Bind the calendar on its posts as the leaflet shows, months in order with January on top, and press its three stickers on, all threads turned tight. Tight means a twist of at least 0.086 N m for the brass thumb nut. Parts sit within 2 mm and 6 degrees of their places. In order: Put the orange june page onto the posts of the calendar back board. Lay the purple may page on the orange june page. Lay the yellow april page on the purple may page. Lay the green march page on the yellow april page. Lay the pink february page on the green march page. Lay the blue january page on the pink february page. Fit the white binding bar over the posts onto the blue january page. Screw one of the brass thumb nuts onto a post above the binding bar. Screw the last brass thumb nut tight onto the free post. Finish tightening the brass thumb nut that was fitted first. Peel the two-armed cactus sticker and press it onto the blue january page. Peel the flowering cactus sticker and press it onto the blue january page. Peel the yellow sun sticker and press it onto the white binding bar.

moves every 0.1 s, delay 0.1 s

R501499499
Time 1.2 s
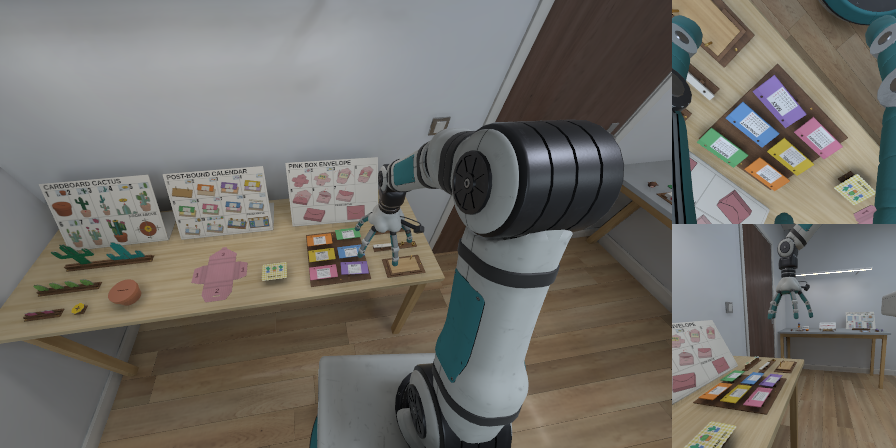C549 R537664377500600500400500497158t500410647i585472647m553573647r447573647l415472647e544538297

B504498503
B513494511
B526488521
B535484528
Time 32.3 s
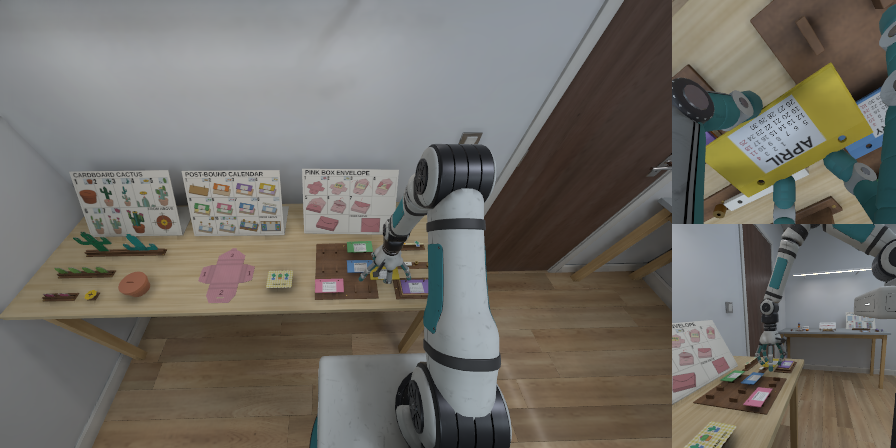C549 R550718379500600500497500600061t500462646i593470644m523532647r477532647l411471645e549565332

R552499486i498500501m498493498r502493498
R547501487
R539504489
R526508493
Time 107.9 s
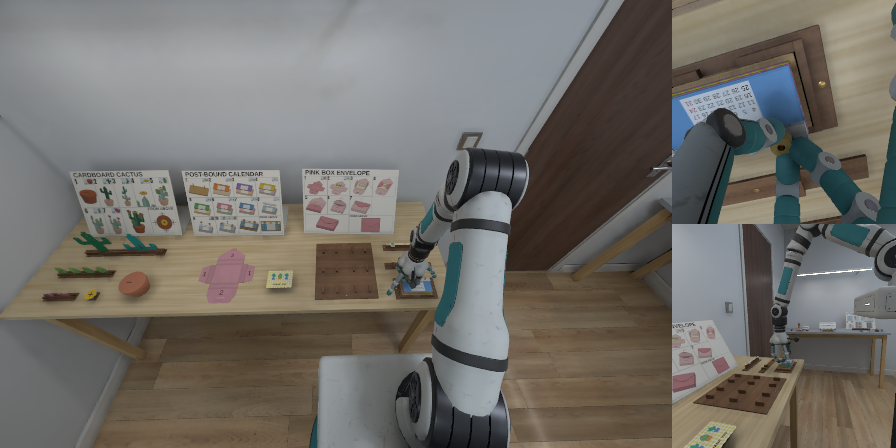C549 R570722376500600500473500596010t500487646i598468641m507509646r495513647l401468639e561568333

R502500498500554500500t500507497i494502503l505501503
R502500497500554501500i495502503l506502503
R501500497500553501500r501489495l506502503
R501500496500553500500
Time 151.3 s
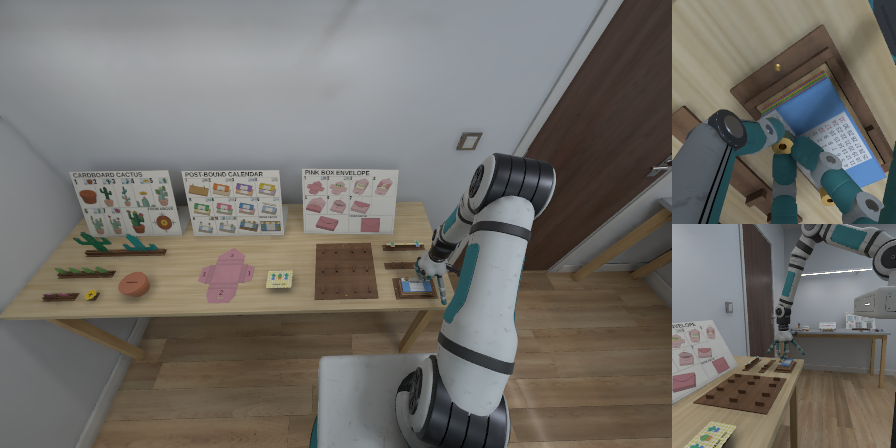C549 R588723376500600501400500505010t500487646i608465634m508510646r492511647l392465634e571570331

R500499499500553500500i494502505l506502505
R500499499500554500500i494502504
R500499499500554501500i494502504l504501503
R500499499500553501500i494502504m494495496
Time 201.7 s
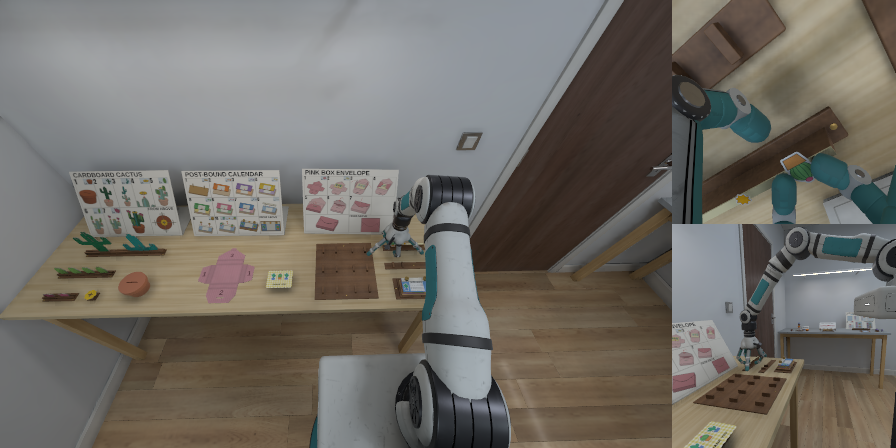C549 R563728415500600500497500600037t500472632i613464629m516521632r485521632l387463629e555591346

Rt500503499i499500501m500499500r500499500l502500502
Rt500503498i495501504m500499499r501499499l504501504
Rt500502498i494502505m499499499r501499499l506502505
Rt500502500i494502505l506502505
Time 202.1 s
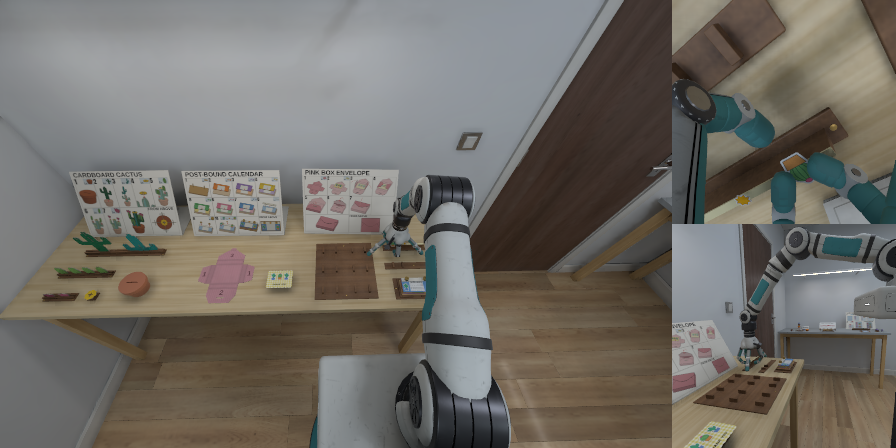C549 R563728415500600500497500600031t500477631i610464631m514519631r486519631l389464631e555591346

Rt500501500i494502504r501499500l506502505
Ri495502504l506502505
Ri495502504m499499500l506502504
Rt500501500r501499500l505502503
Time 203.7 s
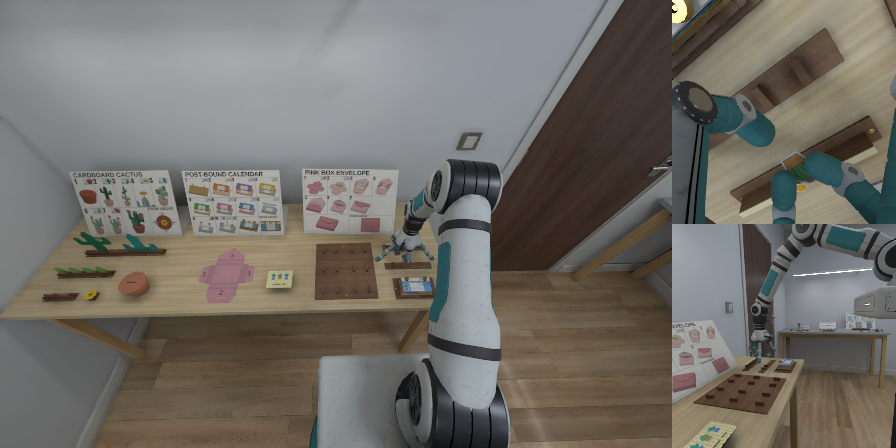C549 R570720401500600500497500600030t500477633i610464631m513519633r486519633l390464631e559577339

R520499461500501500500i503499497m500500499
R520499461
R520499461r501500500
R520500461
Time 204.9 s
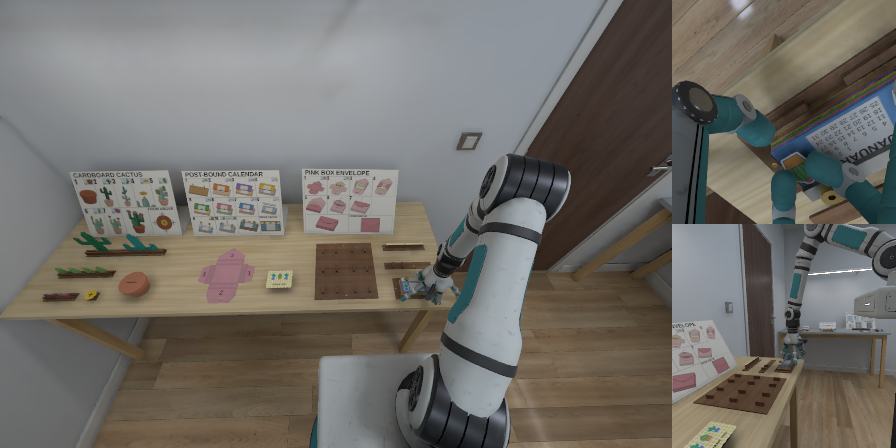C549 R590727364500600500498500600030t500477633i612463630m514518632r486518632l389464631e575569329

hold
hold
R499500500500501500500
R499501500500502500500
hold
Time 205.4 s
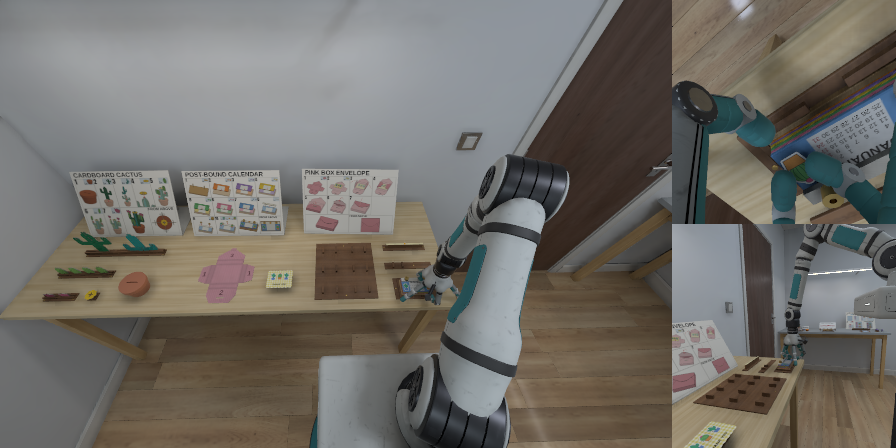C549 R589727364500600500499500600030t500477633i612463630m514518632r486518632l389464631e575570330

R500501499
R500501499
R500502500r501500501
hold
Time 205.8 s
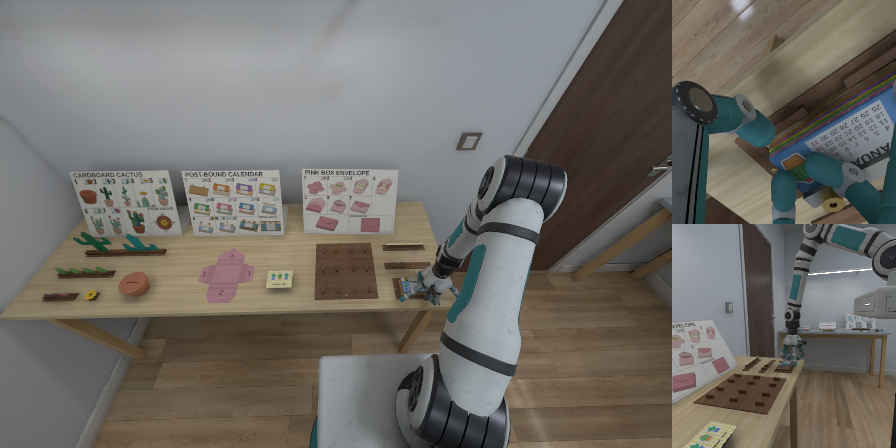C549 R589728364500600500500500600030t500477633i612463630m514518632r486518632l389464631e575570330

Rm499501501
R500500499
hold
Rm499502501
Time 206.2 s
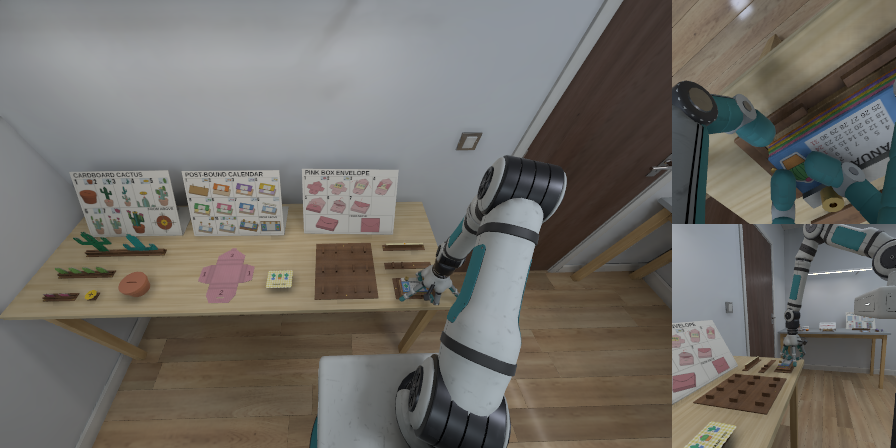C549 R589728364500600500500500600029t500477633i612463630m514518632r487518632l389464631e575570330

Rr500502501
Rt500499499m500503501r499503501
R500501497t500495499m503507501r497507501
R500501495t500492500m506511501r494511501
R500500494t500492501m507512502r493512502
R500499495m507511502r493511502
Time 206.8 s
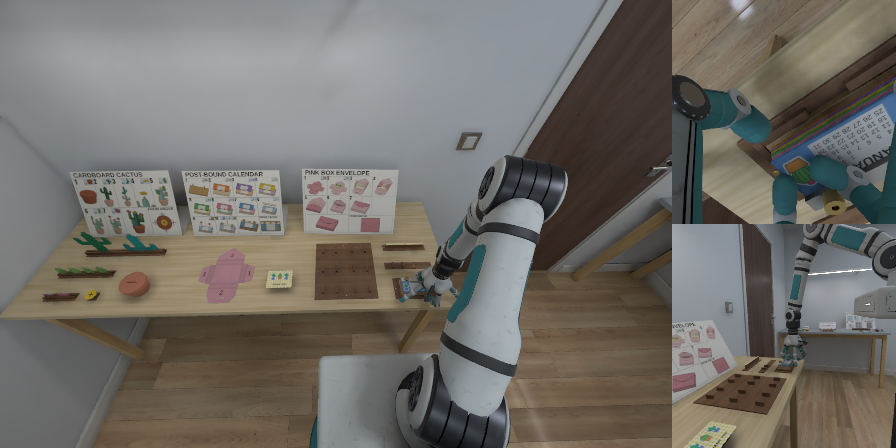C549 R589728363500600500500500600041t500471632i612463630m516524632r484524632l389464631e575570330

R499496496m506508502r494508502
R498493498m504505502
R492493500m501499501r500498500
R488496502m498495499r502495499
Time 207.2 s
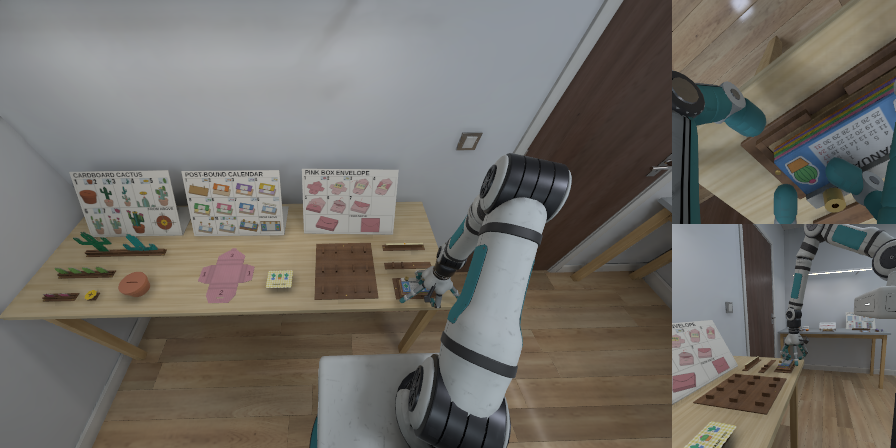C549 R589726362500600500500500600058t500468633i612463630m522533634r478533634l389464631e575569329

R489501501m497494499r503494499
R493505500
R497506499
R500504500t500500501
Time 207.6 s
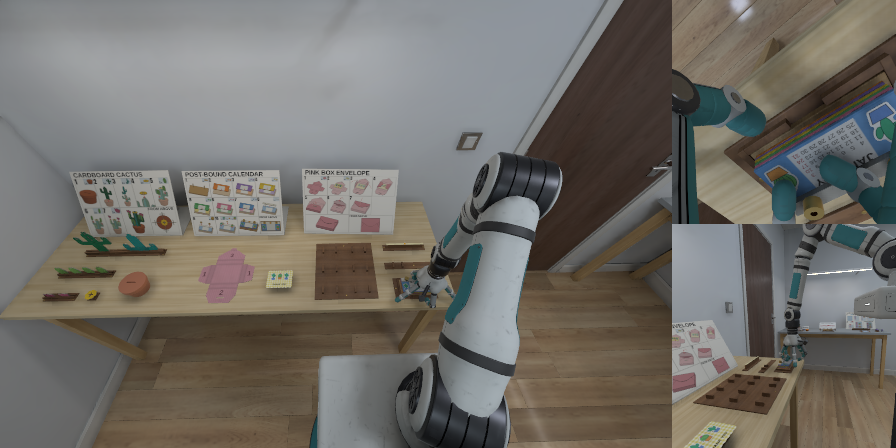C549 R585728363500600500500500600050t500467633i612463630m519527633r480527633l389464631e572569330

R500503499t500500501
R500502498t500501500
Rt500500499r500501502
hold
Rr500501503
hold
R500500498t500501500i501500499m498498500r501499502l498499498
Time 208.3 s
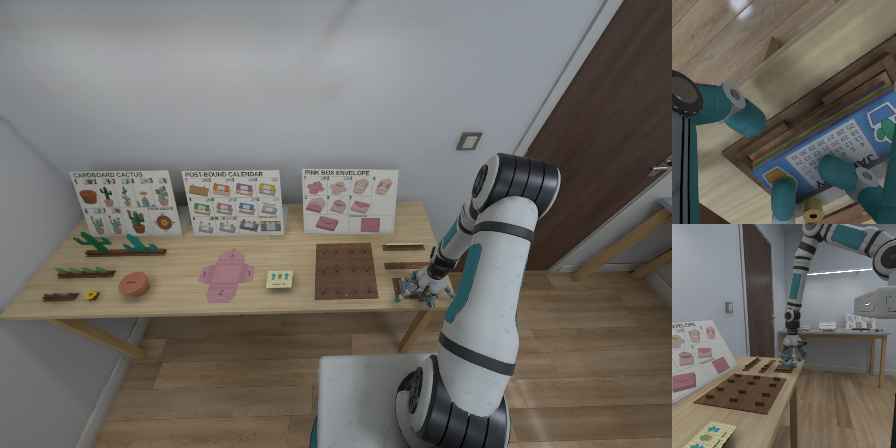C549 R585728363500600501500499600049t500467633i612463630m519526633r481526632l389464631e572569331

R500493498t500505500m497496500r503496501
R499485501r503496500
R498480514m497496499r504495499
R496481528500499500500m497496499
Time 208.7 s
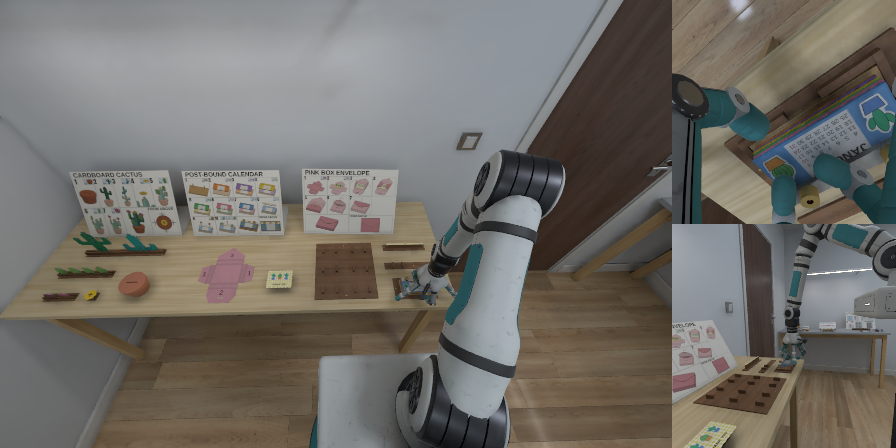C549 R584724364500600500500500600040t500472633i611464631m517523633r483523633l389464631e572567329

R494488541t500503500m498497500
R493496548500499500500t500504498m499499499r501499499
R492500551500499500500t500507496i499500500m498497497r503496497l501500501
R492499551t500501500i502499498m500499500r500499500l499500499
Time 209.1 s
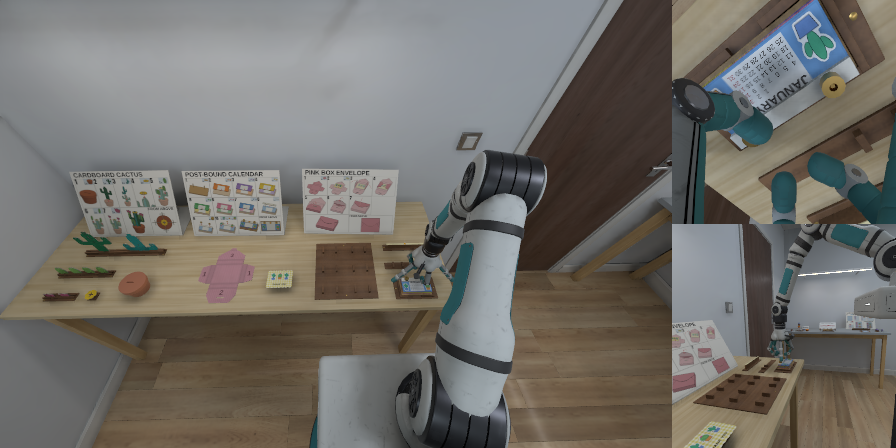C549 R582720382501600500498500600033t500475632i611464631m515520632r486520632l389464631e567568332

R492499551500499501500t500502499i501500499m498497499r502497499l500501500
R493499551t500498502m501501502r499502502l498500498
R493499547501499500500i504499496l497499497
R494500542i504499496
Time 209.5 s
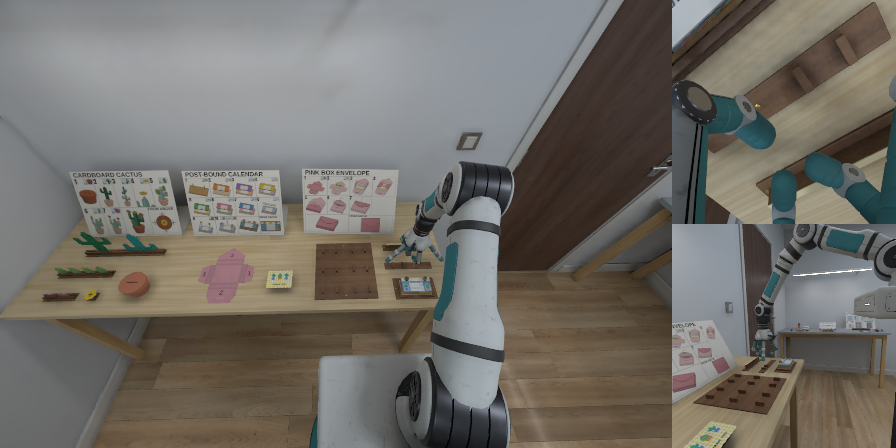C549 R578720404500600499497501600030t500477632i609465633m514518632r487518632l391465632e564579339

R495501532i504499496
R497503521
R499502510i502499498
hold
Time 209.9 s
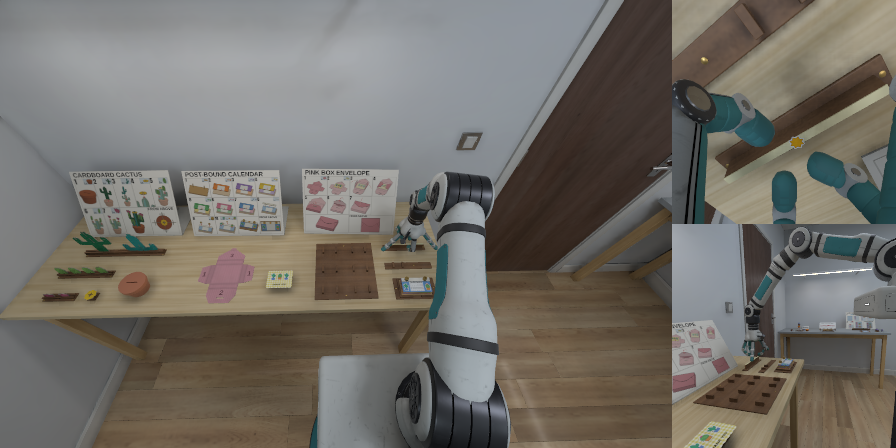C549 R576721417500600500497500600032t500476632i610465632m515520633r486520633l389464631e562588343

hold
Ri504499496
R500500499
R500506499
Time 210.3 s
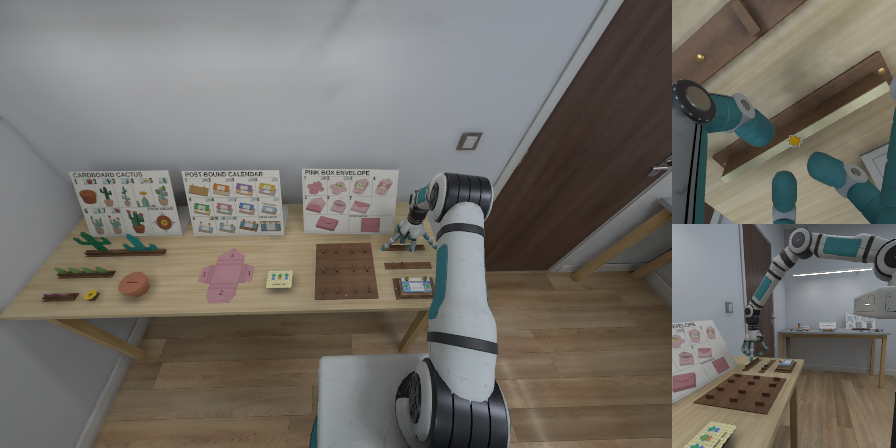C549 R576721417500600500497500600032t500476632i610464632m515520633r486520633l389464631e562589344

R500513499
R500516499
R500513499
R500508499
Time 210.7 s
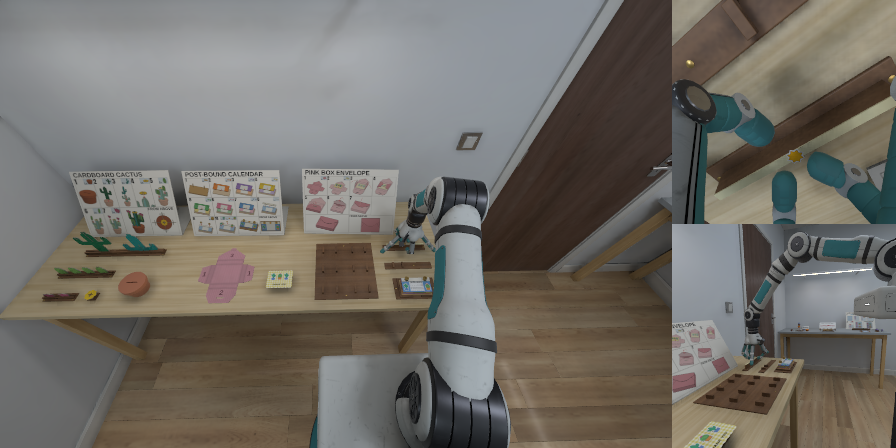C549 R576727417500600500497500600032t500476632i610465632m515520633r486520633l389464631e562592345

R500503499
hold
R500500499
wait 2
Rt500503500i503499497m498498500r502497500l499499498
Rt500505500m497496500r503496500
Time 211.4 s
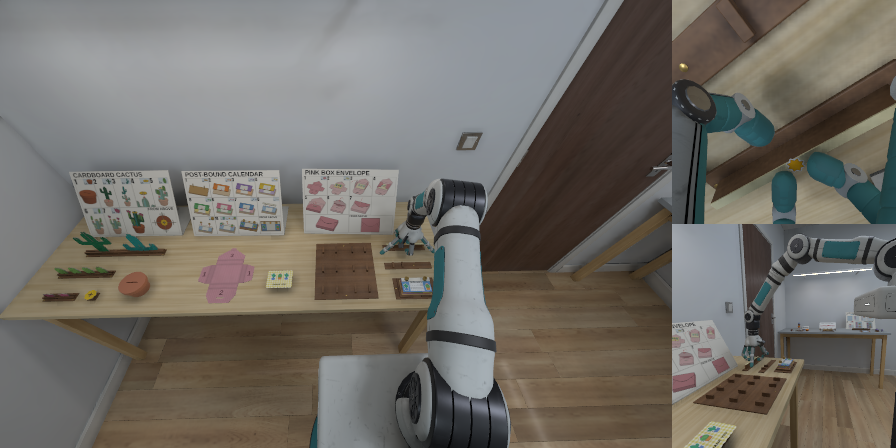C549 R576728417500600500497500600032t500476632i610465632m514519632r486520632l389464631e562594346

hold
Rt500504500m497496500r502497500
Rt500501499i502499498m499499499r501499499l497499497
Rt500502499i499500501m499499499r502498499l499500499
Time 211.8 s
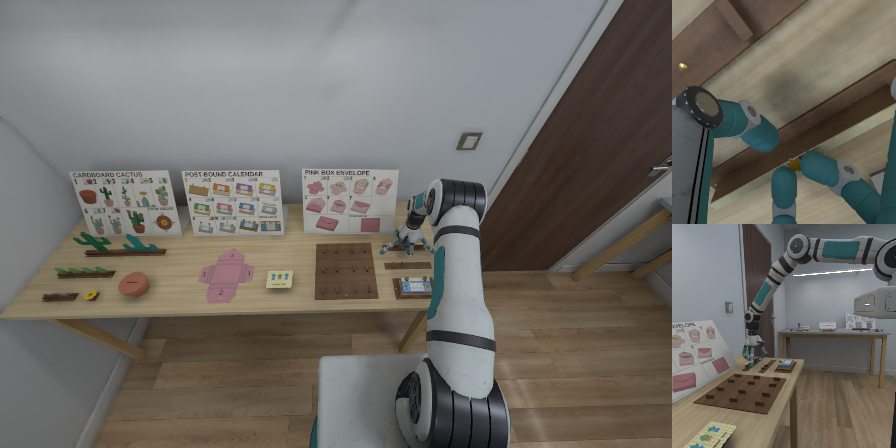C549 R576728417500600500497500600022t500481632i610464631m511515632r489516632l391464633e562594346

Rt500502499i497501503m499499499r502497499l501501501
Rt500502499i496501503l502501502
Ri496501503l502501501
Ri497501502m499499500l501500501
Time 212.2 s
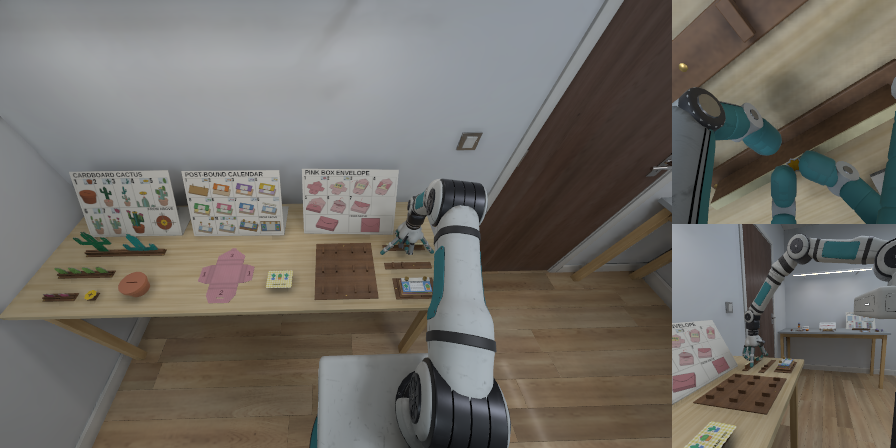C549 R576728417500600500497500600019t500483631i607465635m511515631r489514632l394466636e562594345

R500499499i495502504
R500498499i495502504l503501502
R500496499i495502504l501500501
R500495499t500499502i509497492m500500501r500501501l493498493
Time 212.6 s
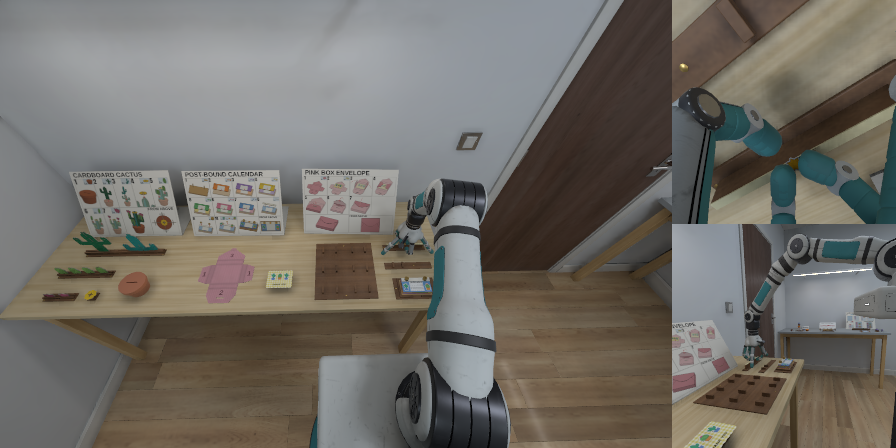C549 R576728417500600500497500600018t500483631i602467638m511514632r489514632l397466638e562594345

R501491499i509497492l489496490
R501485499i509497492m499501501l490497491
R501482491i506498495
R501482478l493498494
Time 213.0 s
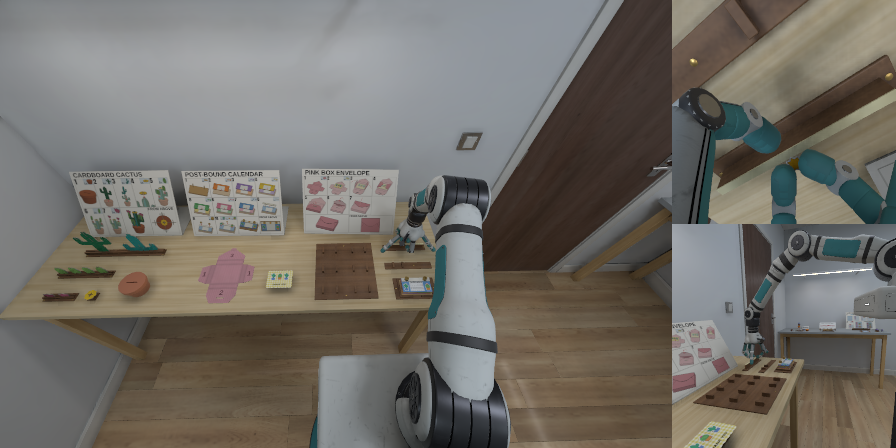C549 R576724417500600500497500600020t500482633i610465631m511515633r489515633l392465634e562591344

R502487465500501500500l496499496
R503493458l496499496
R503498455m499499500l497499497
R503500454r501500500
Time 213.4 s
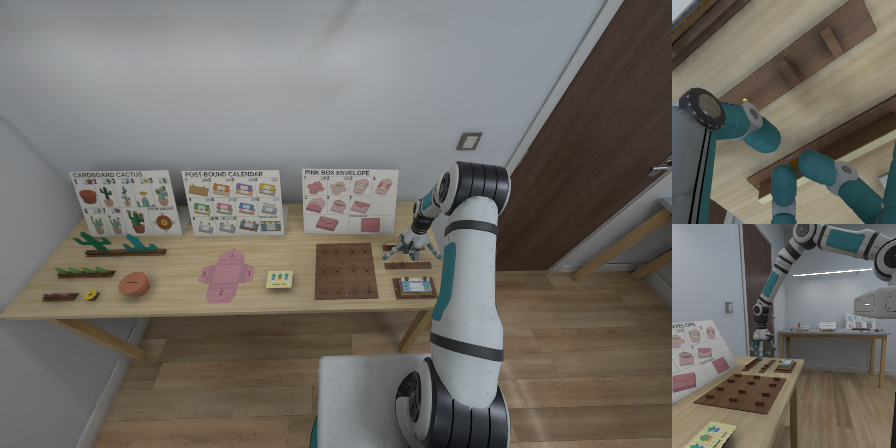C549 R577719402500600501498499600020t500482633i613463629m511515633r489515633l390464632e563579339

R502500454
R502499454
R502501456
R502506461
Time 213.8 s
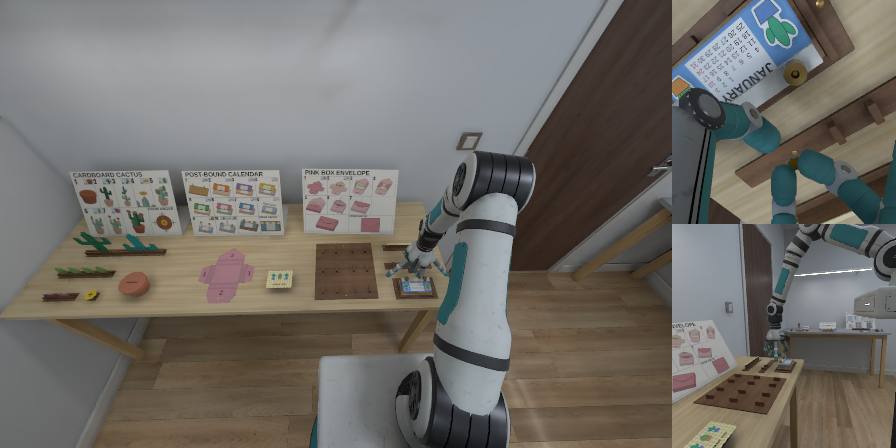C549 R578720382500600501498499600020t500482633i613463629m510514633r489515633l389464631e565570333

R502511472499501500500m500500499
R501515485r501499499
R500513495
R500506499
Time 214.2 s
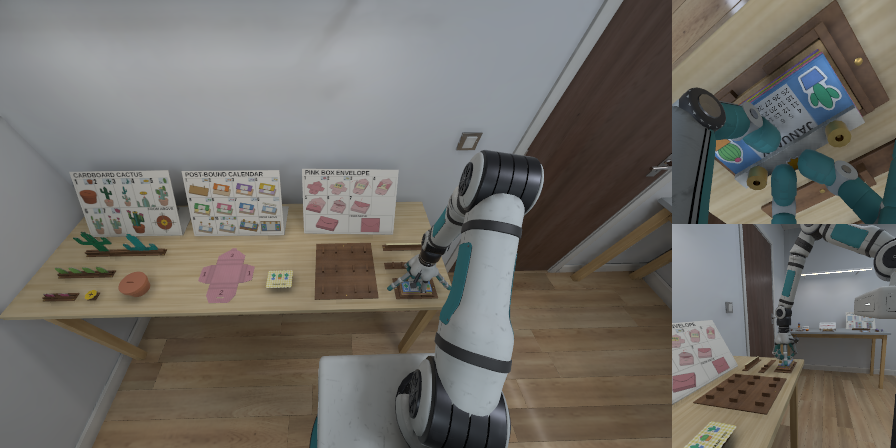C549 R579725373500600500498500600020t500482633i613463629m511514633r489515633l389464631e567569332

hold
hold
hold
R501500500500498500500
R501501500501497500500
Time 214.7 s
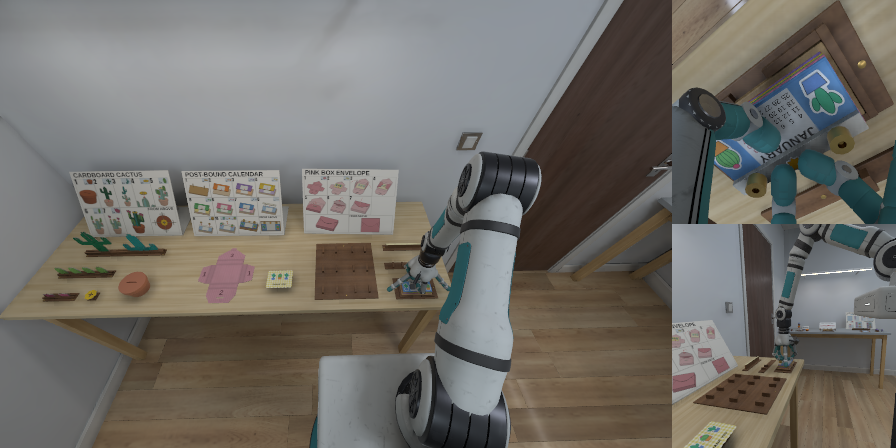C549 R579726373500600500498500600019t500482633i613463629m511514632r489514633l389464631e567570333

R501501499
R501501499500499500500
R500502499
R500502499
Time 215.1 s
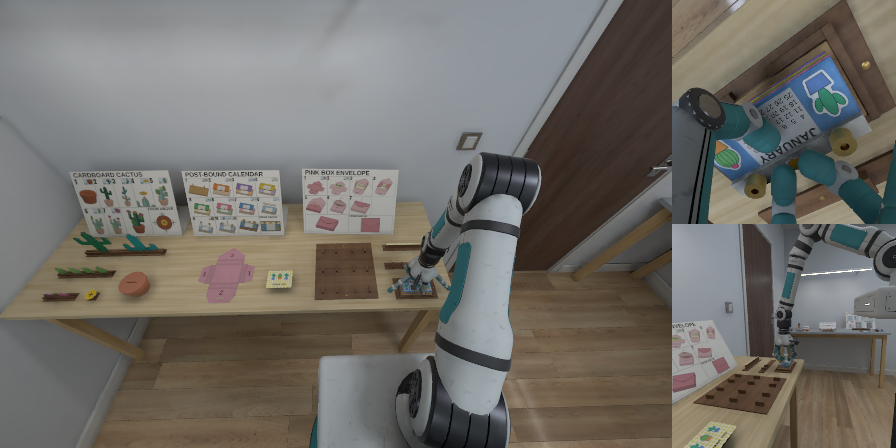C549 R579727373500600500495500600019t500482633i613463629m511514632r489514633l389464631e567570333

Rm499500500r501500500
hold
hold
R500500496t500496500m501503501r499504501
R500500494t500493500m504507501r497507501
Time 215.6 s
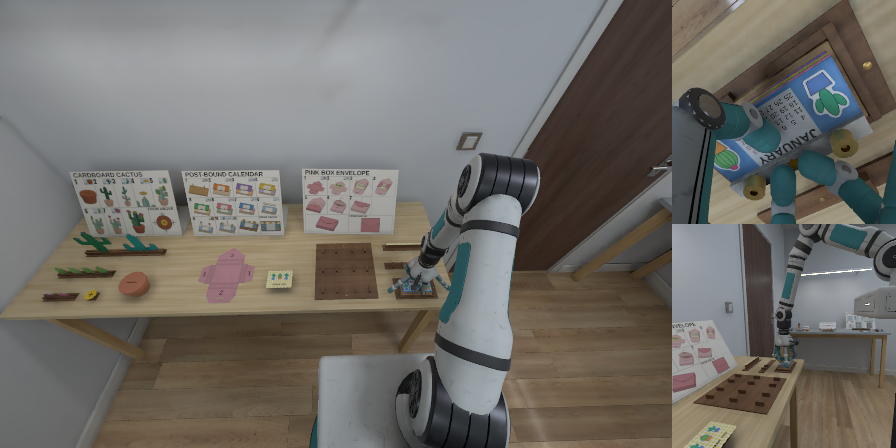C549 R579727373500600500495500600019t500482633i613463629m511514632r489514632l389464631e567571334

Rm505507501r496508501
Rm504507500r496506500
R500495501m504505501
R500491504r497503501
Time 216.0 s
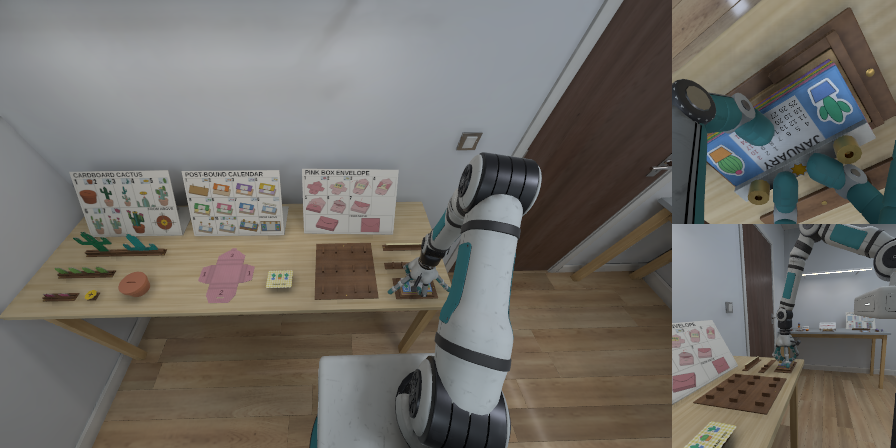C549 R579727372500600500495500600034t500476633i613463629m514521632r486521632l389464631e567570333

R500492509m500499500r499499500
R499497515m499497500r501498500
R499499518m498497500r501497500
R499500518r501498500
